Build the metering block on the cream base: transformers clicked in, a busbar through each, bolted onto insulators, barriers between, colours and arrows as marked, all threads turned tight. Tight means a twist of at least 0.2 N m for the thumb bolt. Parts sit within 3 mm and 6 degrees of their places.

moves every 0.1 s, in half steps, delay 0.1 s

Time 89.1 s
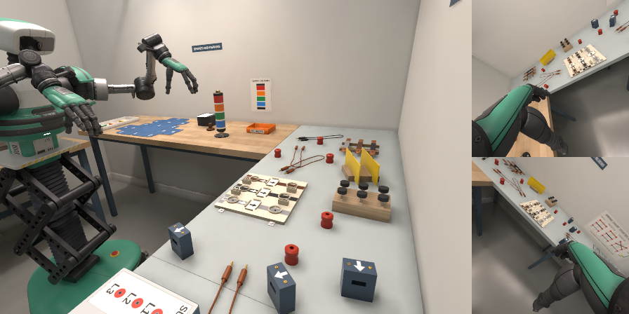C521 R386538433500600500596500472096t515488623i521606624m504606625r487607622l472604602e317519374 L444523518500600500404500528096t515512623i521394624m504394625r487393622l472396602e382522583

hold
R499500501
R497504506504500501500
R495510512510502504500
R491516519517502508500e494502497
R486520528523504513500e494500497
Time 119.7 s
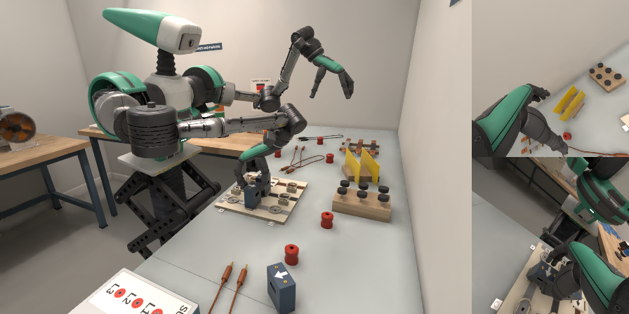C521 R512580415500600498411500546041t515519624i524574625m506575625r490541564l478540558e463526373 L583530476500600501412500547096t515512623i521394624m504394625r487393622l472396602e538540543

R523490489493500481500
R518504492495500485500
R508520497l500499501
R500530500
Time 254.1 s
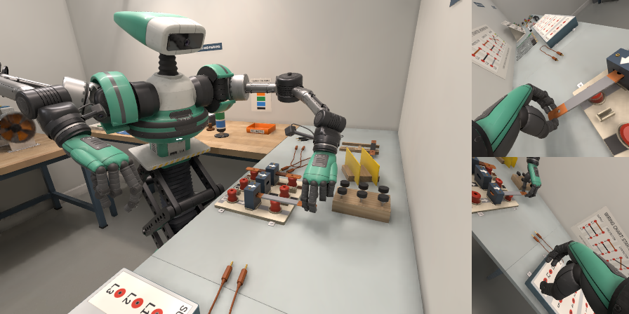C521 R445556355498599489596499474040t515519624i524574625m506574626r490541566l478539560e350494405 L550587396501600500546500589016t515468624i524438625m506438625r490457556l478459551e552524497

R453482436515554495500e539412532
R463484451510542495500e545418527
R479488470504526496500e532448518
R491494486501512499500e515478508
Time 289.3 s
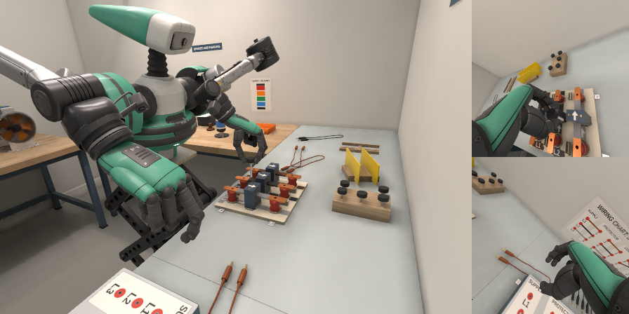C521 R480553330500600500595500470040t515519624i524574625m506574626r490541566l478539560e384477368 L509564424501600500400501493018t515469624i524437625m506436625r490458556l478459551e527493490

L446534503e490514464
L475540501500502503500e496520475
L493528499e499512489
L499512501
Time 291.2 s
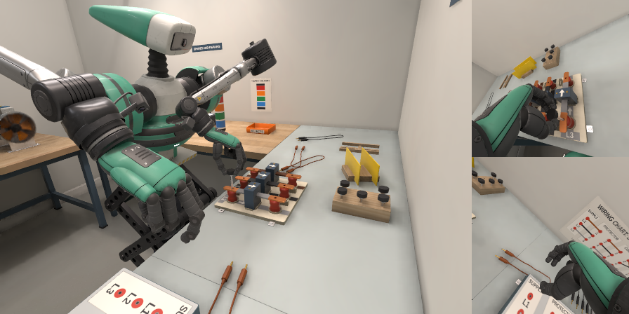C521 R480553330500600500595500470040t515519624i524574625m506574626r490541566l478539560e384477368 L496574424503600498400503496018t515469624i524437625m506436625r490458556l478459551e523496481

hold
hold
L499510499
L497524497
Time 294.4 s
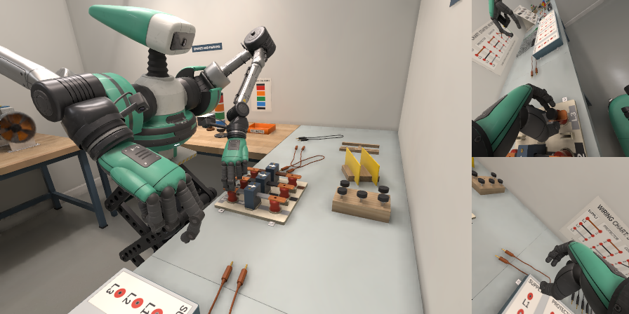C521 R480552330500600500595500470040t515519624i524574625m506574626r490541566l478539560e384477368 L497584424500600500513500599031t515476624i524430625m506430625r490459561l478461554e526484509

L503466500r500500502l500499503
L511454499r500500502l500500502e468454512
L522454496e481474524
L548466492500496500500e513516536
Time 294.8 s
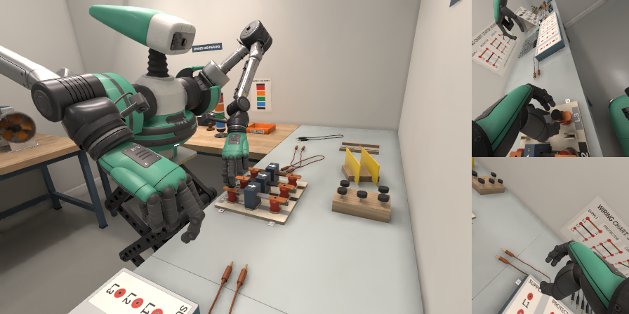C521 R480553330500600500595500470040t515519624i524574625m506574626r490541566l478539560e384477368 L498578424500600500513500599032t515476624i524429625m506430625r490459565l478460559e522478510

L577480486500494500500
L602494482500494500500
L614502481500494500500
L618504479500492500500
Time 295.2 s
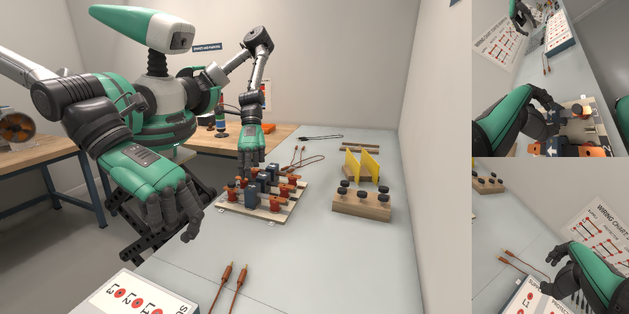C521 R480552330500600500595500470040t515519624i524574625m506574626r490541566l478539560e384477368 L512574421500600500510500599032t515476624i524429625m506430625r490460566l478461559e527484517

L618504479500492500500e524552503
L619506478499492499500
L618506477500494497500
L619504478500492497500
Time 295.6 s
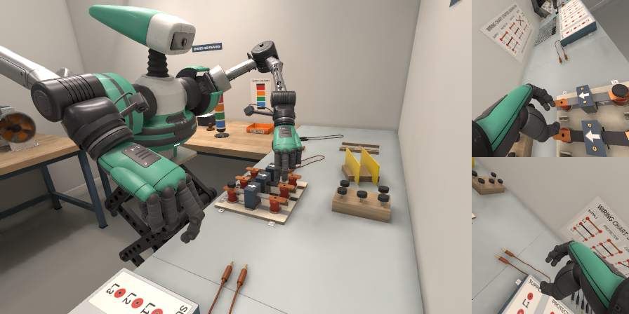C521 R480553330500600500595500470040t515519624i524574625m506574626r490541566l478539560e384477368 L536575417499600500505500600032t515476624i524429625m506430625r490460566l478461559e533497519

L618504479499492499500e514544469
L612504480499492499500e511540461
L607504480500494500500e506540457
L588502482499494499500e505536459
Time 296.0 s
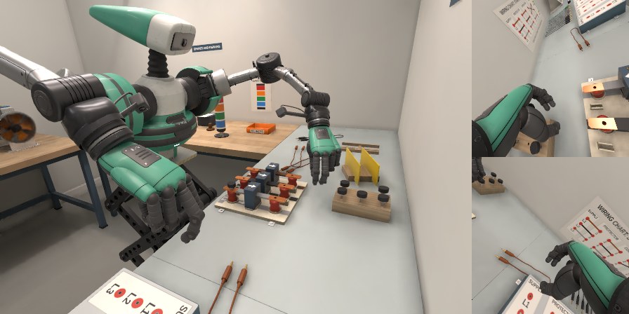C521 R480553330500600500595500470040t515519624i524574625m506574626r490541566l478539560e384477368 L560576413499600500499500600032t515476624i524429625m506430625r490460566l478461559e536507513

L564504488e501526469
L539500492500496497500
hold
L503498500
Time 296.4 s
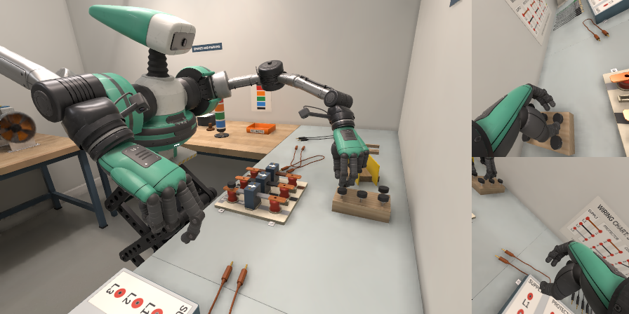C521 R480553330500600500595500470040t515519624i524574625m506574626r490541566l478539560e384477368 L574577410499600500496500600032t515476624i524429625m506430625r490460566l478461559e537512506

hold
hold
L500510500
L501528501
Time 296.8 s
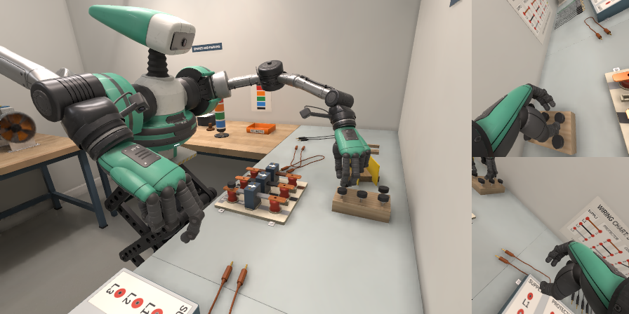C521 R480552330500600500595500470040t515519624i524574625m506574626r490541566l478539560e384477368 L575577410500600500496500600032t515476624i524429625m506430625r490460566l478461559e537512506

L501540501
L501540501
L501528501
hold
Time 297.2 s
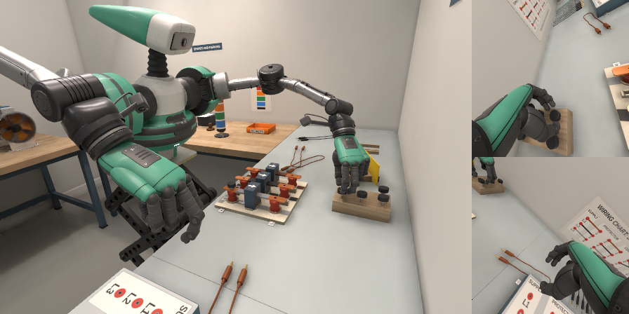C521 R480553330500600500595500470040t515519624i524574625m506574626r490541566l478539560e384477368 L575584410500600500496500600032t515476624i524429625m506430625r490460566l478461559e537516505

L500502500
hold
Lt500501500
Lt500496500i500506500m500505500
Lt500490500i500510500m500510500
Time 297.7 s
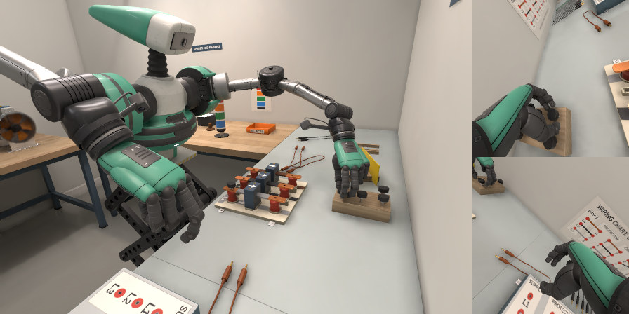C521 R480553330500600500595500470040t515519624i524574625m506574626r490541566l478539560e384477368 L575585410500600500496500600032t515476624i524429625m506430625r490460566l478461559e537517505

Lt500497500i499502500m500501500
Lt500501500i500501500m500501500
Lt500497499i499503499m500502499
Lt501490498i499508499m500506499r500500498l501500498
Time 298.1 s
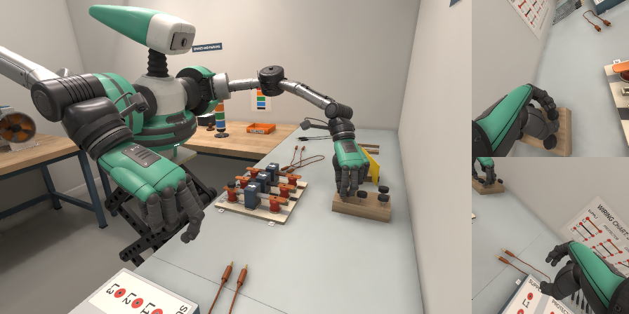C521 R480553330500600500595500470040t515519624i524574625m506574626r490541566l478539560e384477368 L575585410500600500496500600024t515473624i524434626m506434625r490460566l478461559e537517505

Lt501484496i499510498m500508498r500500497
Lt501484495m500507497l501499497
L499484501t501484495i499510497m500508497r500500497
L499460501r500500497l501500498
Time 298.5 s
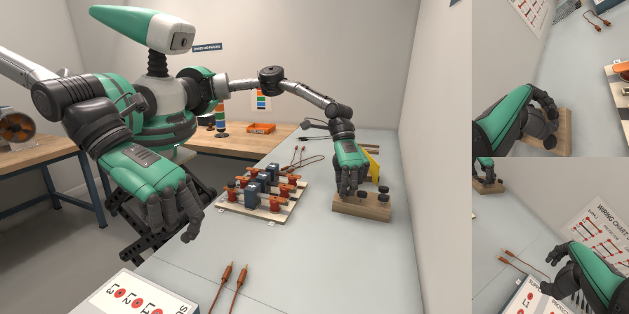C521 R480553330500600500595500470040t515519624i524574625m506574626r490541566l478539560e384477368 L575585410500600500496500600019t515471624i524437626m506437625r490460563l479460557e537517505

L497436500t502485496l500500498e496464507
L492428500m499508497r500500497l500500498e495456506
L470436500
L440456498r500499497l500499498
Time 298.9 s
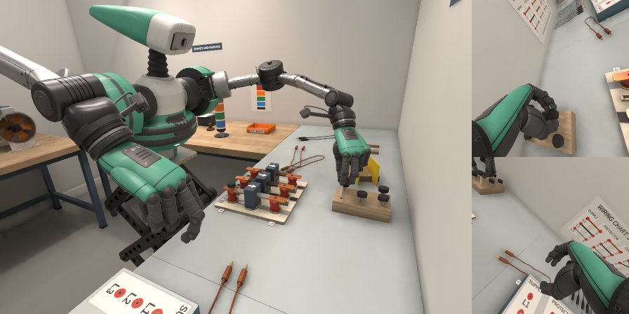C521 R480553330500600500595500470040t515519624i524574625m506574626r490541566l478539560e384477368 L574575410500600500496500600019t515471624i524437626m507437625r490460560l479460554e536511506

L408474495
Re500500500 L386484495e487448523
L375488495r500499498l500499498e482442517
L371490494e478438504
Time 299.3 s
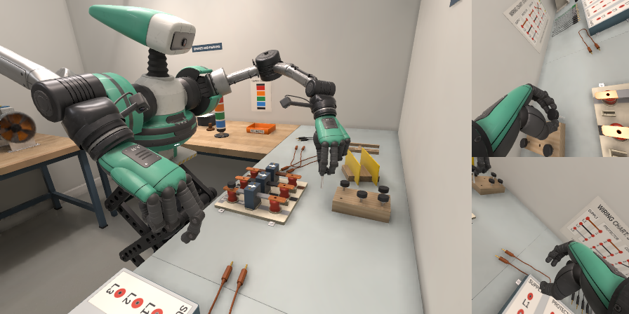C521 R480553330500600500595500470040t515519624i524574625m506574626r490541566l478539560e384477368 L558568409500600500496500600018t515471624i524437626m506438625r490459558l478459552e535502511

L378494495e476442494
L389500495t503484496r499498499e474446484
L420512496e479462481
L456526498e489482482
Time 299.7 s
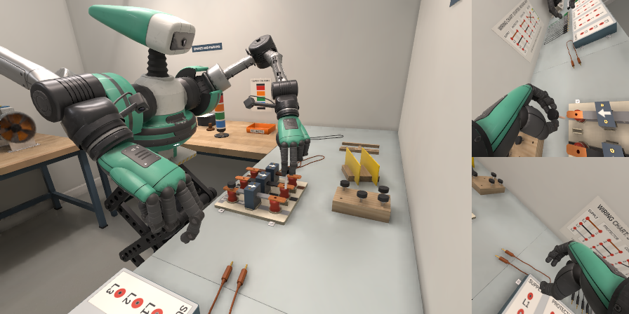C521 R480553330500600500595500470040t515519624i524574625m506574626r490541566l478539560e384477368 L533567408501600500496500600018t515470624i524437626m506438625r490458556l478458551e530489511

L486528501e498498487
hold
L500504500
hold
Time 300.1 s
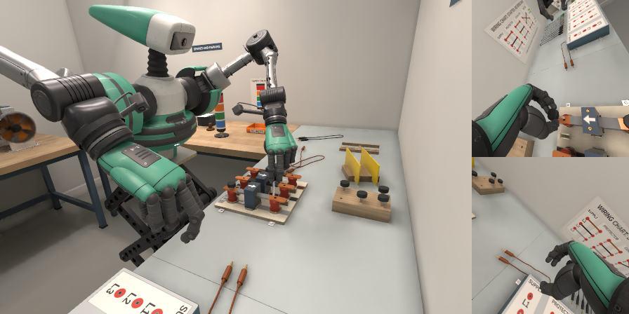C521 R480553330500600500595500470040t515519624i524574625m506574626r490541566l478539560e384477368 L527571408500600500496500600018t515470624i524437626m506438625r489457556l478458551e528487508

hold
L504502498501500499500
L507510495505500497500
L505516497505500497500
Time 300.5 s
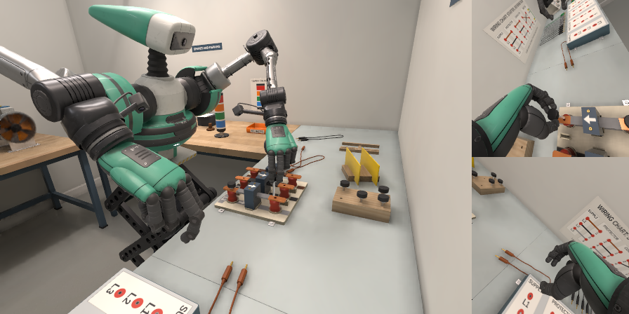C521 R480553330500600500595500470040t515519624i524574625m506574626r490541566l478539560e384477368 L528572408501600501496499600018t515470624i524437626m506438625r489457556l478458551e528487508

L501516499t502484495i498510497m500506498
L500510500
L500504500
hold
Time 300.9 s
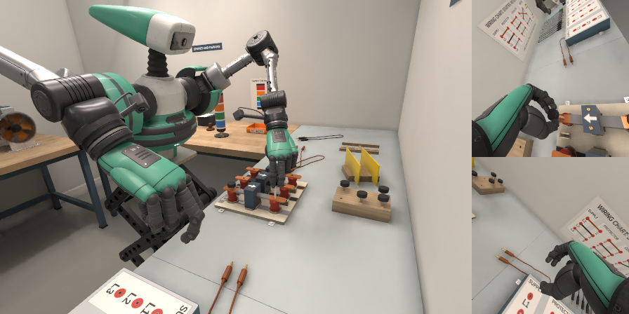C521 R480553330500600500595500470040t515519624i524574625m506574626r490541566l478539560e384477368 L528575407502600503496497600018t515470624i524437626m506438625r489457556l478458551e528488505

hold
L500512500
L497524500e505512494
L497534500e511524494
L499536499e515532498
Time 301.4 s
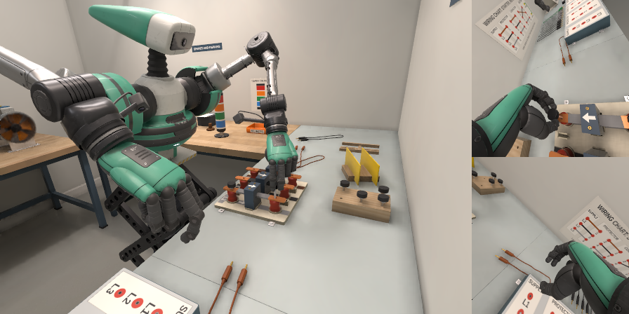C521 R480553330500600500595500470040t515519624i524574625m506574626r490541566l478539560e384477368 L528578407502600503496497600018t515470624i524437626m506438625r489457556l478458551e529489504

L500530500e514530499
L500520500499506499500e515530508
Re500500500 L499510499499526499500e527564524
L499502499499550501500e536604535
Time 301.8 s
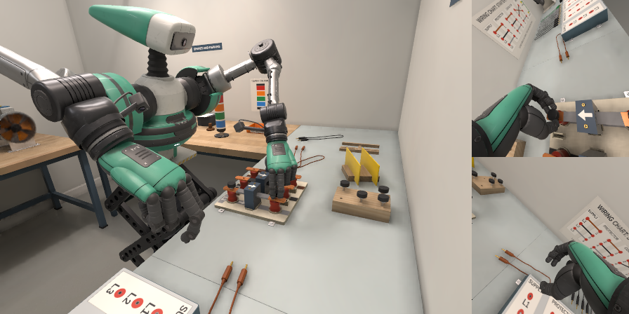C521 R480552330500600500595500470040t515519624i524574625m506574626r490541566l478539560e384477368 L528583407502600502499498600018t515471624i524438625m506439625r489457556l478458551e532495504

L499500499499564501500e531622531
L499500499499576501500e519628509
L500500500500590503500e506622478
L500502500500606503500
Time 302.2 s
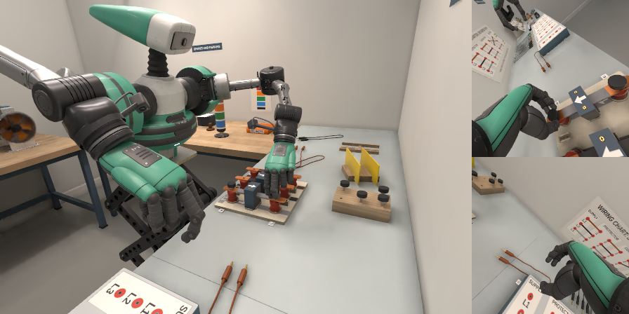C521 R480553330500600500595500470040t515519624i524574625m506574626r490541566l478539560e384477368 L528584407503600501544498590018t516472624i524438625m506439624r489457556l478458551e538517509

L500502500499618504500
L500502500502624504500
L500502500503624503500e458500371
L500500500501614501500
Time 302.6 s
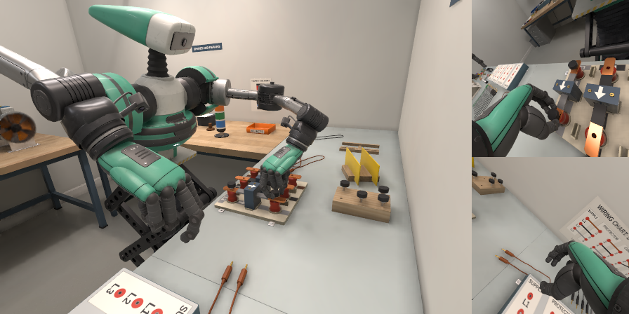C521 R480552330500600500595500470040t515519624i524574625m506574626r490541566l478539560e384477368 L528584407500600500596500529018t516471624i524437626m506439625r489457556l478458551e534531494

L500500500500572500500e465484423
hold
L500500500501506499500
hold
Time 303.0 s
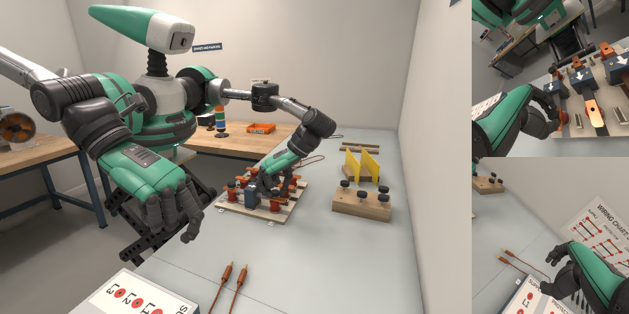C521 R480552330500600500595500470040t515519624i524574625m506574626r490541566l478539560e384477368 L528584407500600499599500487018t516471624i524437626m506439625r489457556l478458551e528528478

hold
Lt500488497i498508498m500503499
Lt500497499i499502499m500501499
Lt500501500i500499500m500499500
Lt500501500i500499500m500499500
Lt500502500i500498500m500498500
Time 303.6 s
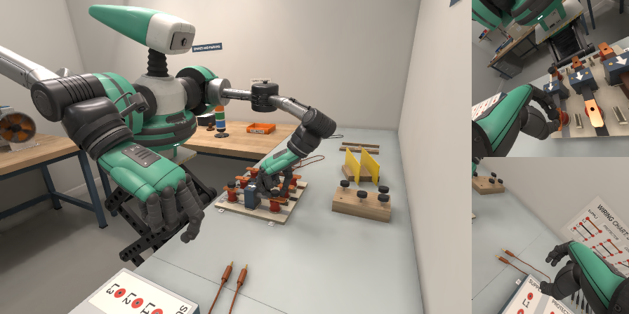C521 R480553330500600500595500470040t515519624i524574625m506574626r490541566l478539560e384477368 L528584407500600500599500486021t516472624i524435626m506437625r489457556l478458551e527528477

Lt500502500i500498500m500497500
Lt500506500i500493500m500492500r500501502l500501501
Lt499505500r500502504l500502504
Lt499503500i500496499r501504505l501503504
Lr500502506l501501505
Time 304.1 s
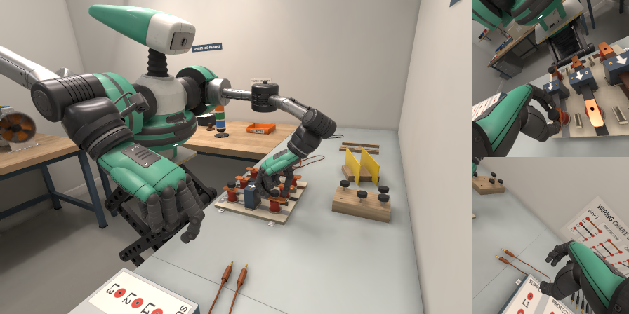C521 R480553330500600500595500470040t515519624i524574625m506574626r490541566l478539560e384477368 L528584407500600500599500486032t516477624i524429626m506430625r490458557l478459552e527528477

L500498500500490500500r500500504
L501500501500456500500r500499503l500500503
L502500504500422500500r500500502
L502498504500404500500r500500502l500500502e542498602
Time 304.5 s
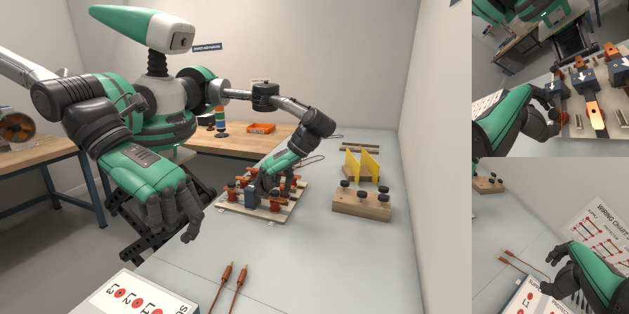C521 R480553330500600500595500470040t515519624i524574625m506574626r490541566l478539560e384477368 L528584407500600500600500498034t515478624i524429625m506429625r490459563l478460557e529529481

L497496500499408499500r500500502
L487500494501442496500l501500501
L479504487504478493500
L486502477
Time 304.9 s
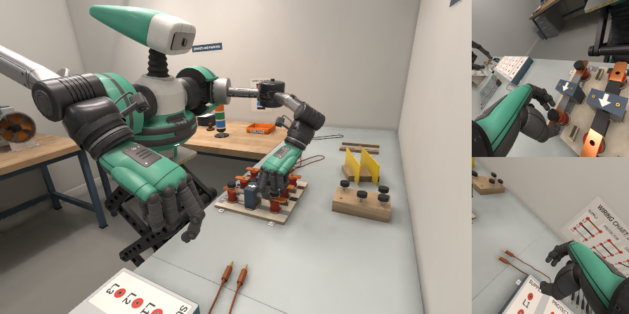C521 R480552330500600500595500470040t515519624i524574625m506574626r490541566l478539560e384477368 L527584407502600501585498553034t515478624i524429625m506429625r490459566l478460559e536528497

L494500471
L491500471t499495500
L479500476t499492500
L469498486t500491499e497492492
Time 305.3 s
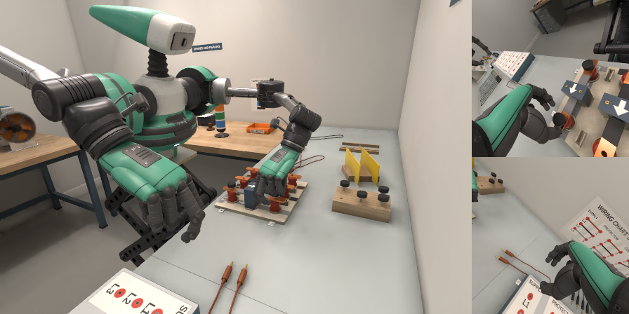C521 R480553330500600500595500470040t515519624i524574625m506574626r490541566l478539560e384477368 L526585402504600503584495554040t515484625i524429625m506429625r490459566l479461559e534528492

L466498499t502490499
L471498514t505490499
L479500527t507493499
L493502532t508498500
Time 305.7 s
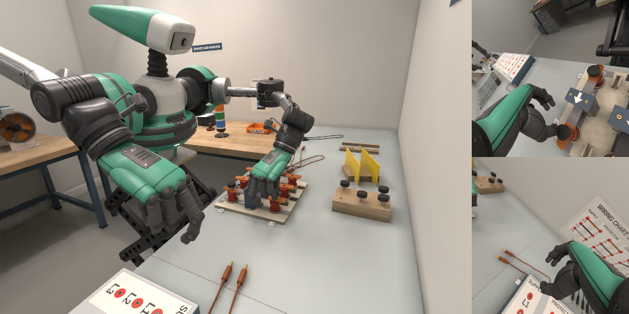C521 R480553330500600500595500470040t515519624i524574625m506574626r490541566l478539560e384477368 L520584401504600503584495553031t510474624i524429625m506429625r490459566l479461559e534527492

L507502534t507503501
L521502524t504506502
L529502515t502509502
L534502501t499511502
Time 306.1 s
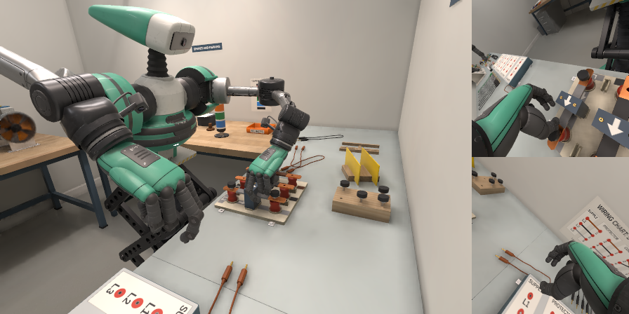C521 R480552330500600500595500470040t515519624i524574625m506574626r490541566l478539560e384477368 L520584406504600502584495553024t519468623i524429625m506429625r490459566l479461559e536527497

L533502490t495513502
L523502478t492512501
L511500470t489508501
L494500468t489501500
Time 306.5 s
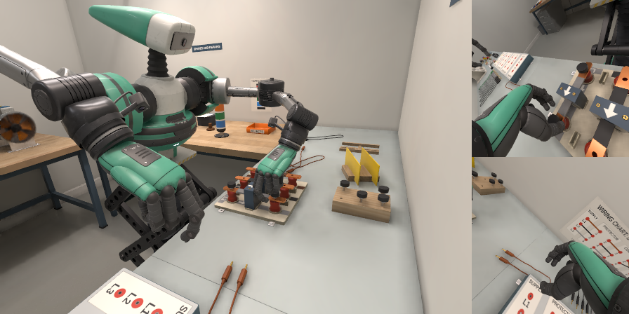C521 R480552330500600500595500470040t515519624i524574625m506574626r490541566l478539560e384477368 L526584406504600503584495554038t523482625i524429625m506429625r490459566l479461559e535528496

L480498474t493497499e493494478
L472498489t496494499
L472498502t499493499
L475500516t502493500
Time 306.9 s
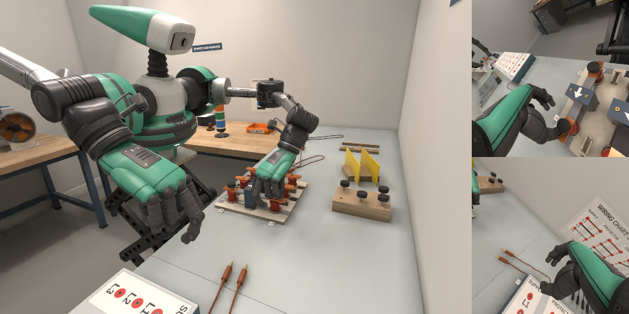C521 R480553330500600500595500470040t515519624i524574625m506574626r490541566l478539560e384477368 L523584400504600503584495554041t510484624i524429625m506429625r490459566l479461559e534527491

L481500524t506494500
L490500532t510496501
L506502535t512500501
L521504530500498500500t511505502
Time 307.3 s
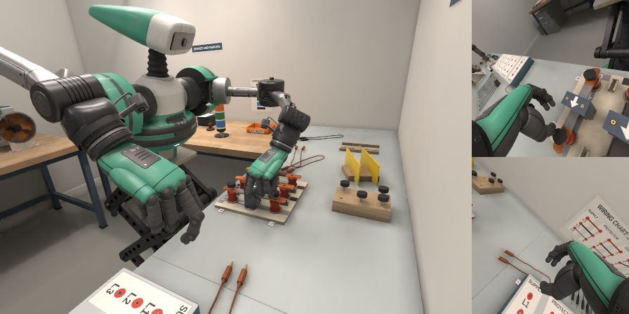C521 R480553330500600500595500470040t515519624i524574625m506574626r490541566l478539560e384477368 L519584403504600502585495553028t507471623i524429625m506429625r490459566l479461559e535527494

L534504519t508510502
L537504504t503513502
L535504488t498514502e496498486
L521502476t494511501
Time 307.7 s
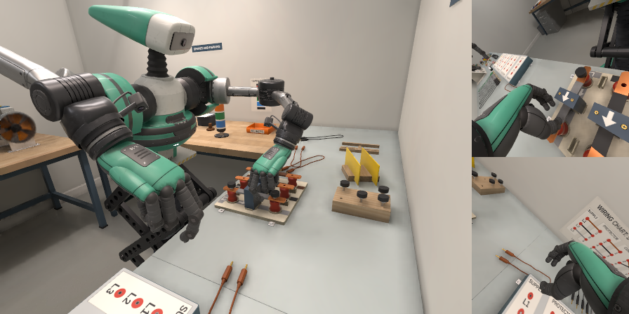C521 R480552330500600500595500470040t515519624i524574625m506574626r490541566l478539560e384477368 L523584407504600502584495554029t524472624i524429625m506429625r490459566l479461559e536527498

L510500471t492506501
L494500471t491500500
L482498476t492495499
L472498489t495492499
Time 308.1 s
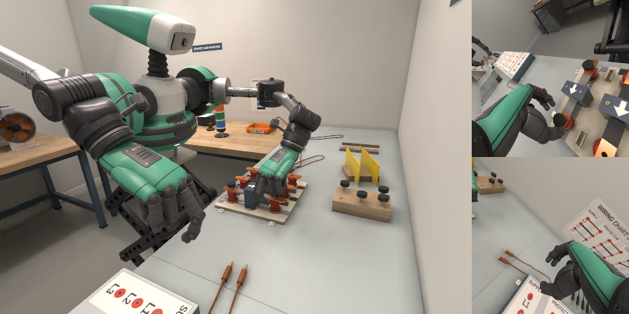C521 R480553330500600500595500470040t515519624i524574625m506574626r490541566l478539560e384477368 L526585402504600503584495554044t517488625i524429625m506429625r490459566l479461559e534527492

L469500502t499491499
L474500514t503491500
L479500524t507491500
L490500532t510493500
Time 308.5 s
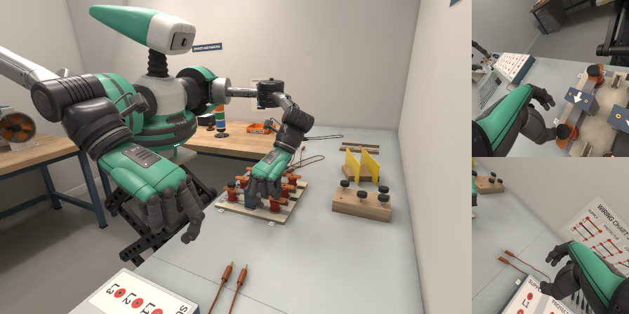C521 R480553330500600500595500470040t515519624i524574625m506574626r490541566l478539560e384477368 L521584401504600502584495554037t505481624i524429625m506429625r490459566l479461559e534527492

L506502535t512499501e509494532
L521504530t510504501
L532504518t507508502
L536504502t503511502
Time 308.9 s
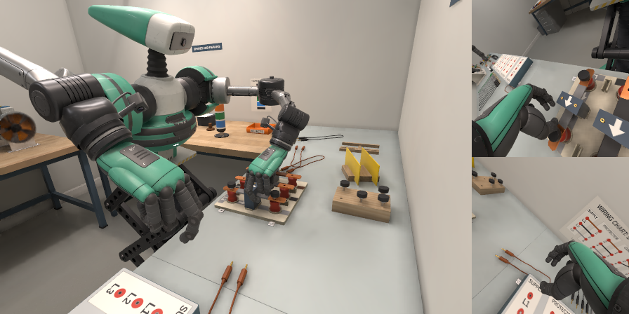C521 R480552330500600500595500470040t515519624i524574625m506574626r490541566l478539560e384477368 L520584406504600502584495553024t517467622i524429625m506429625r490459566l479461559e536526497

L533502490t498513502
L523502478t493513502
L511500470t491509501
L494500468t490502500
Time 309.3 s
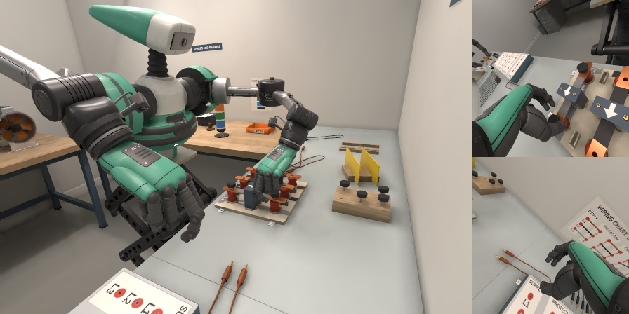C521 R480552330500600500595500470040t515519624i524574625m506574626r490541566l478539560e384477368 L525584406504600503584495554038t525481625i524429625m506429625r490459566l479461559e535527496

L482500476t491496500
L472498489t494493499
L467498500t497491499
L472498513t502490499e505490515
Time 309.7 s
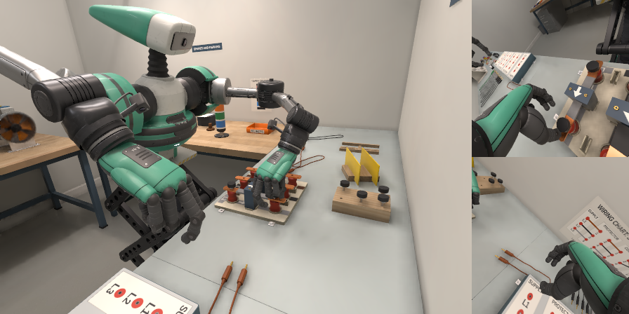C521 R480553330500600500595500470040t515519624i524574625m506574626r490541566l478539560e384477368 L523585400504600503584495554043t510486625i524429625m506429625r490459566l479461559e534528491

L479500524t506490500
L492500533t510493501
L506502535t511498501
L521502527t511504502
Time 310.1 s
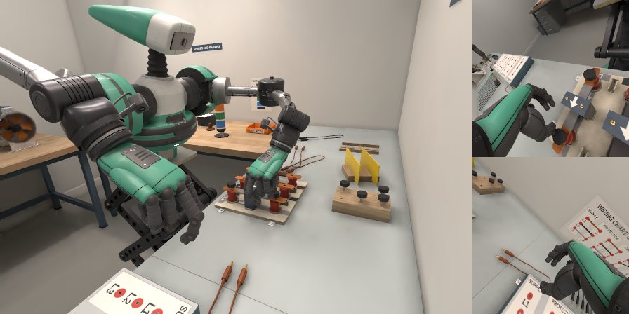C521 R480553330500600500595500470040t515519624i524574625m506574626r490541566l478539560e384477368 L519584403504600502584495553027t508471623i524429625m506429625r490459566l479461559e535526495

L531502517t508509502
L536502502t504512502
L535504491t498514502
L524502479t493514502
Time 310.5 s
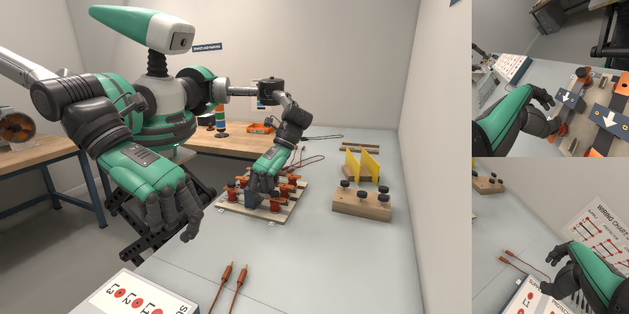C521 R480552330500600500595500470040t515519624i524574625m506574626r490541566l478539560e384477368 L523584407504600502584495554026t524469623i524429625m506429625r490459566l479461559e536527498

L513500471t491509501
L494500468t490502500
L480500474t491496499
L471498487t494493499
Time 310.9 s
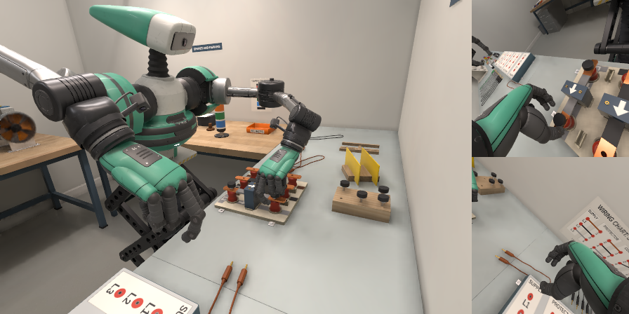C521 R480553330500600500595500470040t515519624i524574625m506574626r490541566l478539560e384477368 L526584402504600503584495554044t517487625i524429625m506429625r490459566l479461559e534527493

L467498500t498490499e501492501
L474498514t502490499
L480498525t506490500
L492500533t509494500
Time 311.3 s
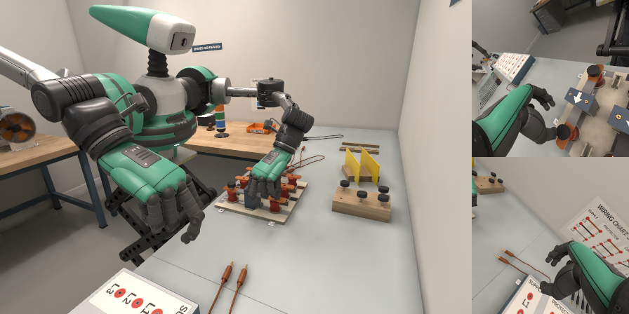C521 R480553330500600500595500470040t515519624i524574625m506574626r490541566l478539560e384477368 L520584401504600502584495554037t506480624i524429625m506429625r490459566l479461559e534526492

L505500534t512499501
L521502527t510504501
L532504518t507508502
L537504506t503511502
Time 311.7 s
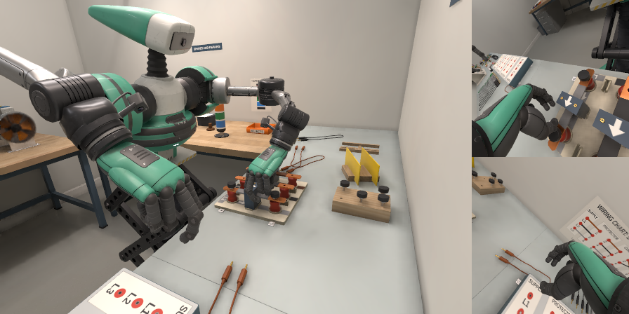C521 R480552330500600500595500470040t515519624i524574625m506574626r490541566l478539560e384477368 L520584406504600502584495553024t517467622i524429625m506429625r490459566l479461559e536526497

L538502499t498514503
L534498498497500506500t494514502
L527496503495500509500t491509501
L514498505t494501500
